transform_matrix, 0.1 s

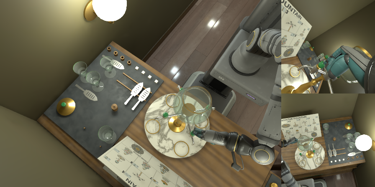R 513 -18 281, -2 -54 -84, 33 -80 50, 0, tips 17 37 67, 14 43 105, 5 36 63. Base. Camera 732 -110 1044, -27 -21 -94, -60 80 0
matrix: 0.943 0.331 -0.018 0.513 0.271 -0.800 -0.536 -0.018 -0.192 0.501 -0.844 0.281; gripper: 0.000; thumb: 0.017 0.037 0.067; index: 0.014 0.043 0.105; middle: 0.005 0.036 0.063
base: 0.000 0.000 0.000

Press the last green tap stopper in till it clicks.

matrix: 0.941 0.337 -0.037 0.511 0.268 -0.807 -0.526 -0.021 -0.208 0.485 -0.849 0.276; thumb: 0.018 0.038 0.067; index: 0.014 0.041 0.105
